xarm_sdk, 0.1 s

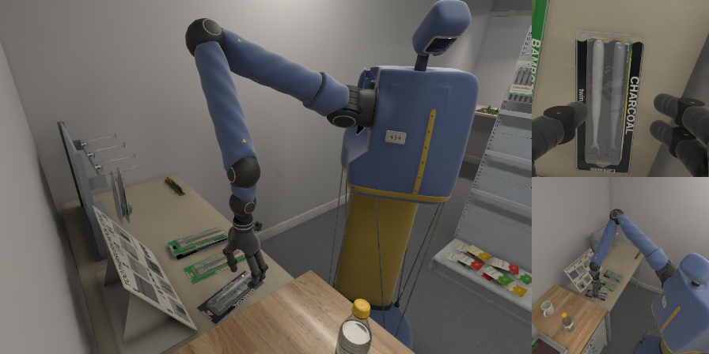R 572 -487 901, 0 0 -100, 41 91 0, 65, tips 0 -45 176, 15 43 178, -15 43 178. Base. Camera 1246 -245 1582, -87 -23 -43, -26 96 2
arm.set_servo_cartesian([571.9, -487.2, 901.2, -179.8, -0.2, 155.8])
arm.set_gripper_position(363)
arm.move_thumb(0.0, -44.6, 176.5)
arm.move_index(15.2, 43.3, 178.3)
arm.move_middle(-15.2, 42.7, 178.2)
base.move(0.0, 0.0, 0.0)

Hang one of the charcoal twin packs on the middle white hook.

arm.set_servo_cartesian([590.6, -505.6, 901.3, -179.8, -0.2, 155.3])
arm.set_gripper_position(366)
arm.move_thumb(0.0, -45.3, 177.0)
arm.move_index(15.2, 43.4, 178.3)
arm.move_middle(-15.2, 43.2, 178.2)
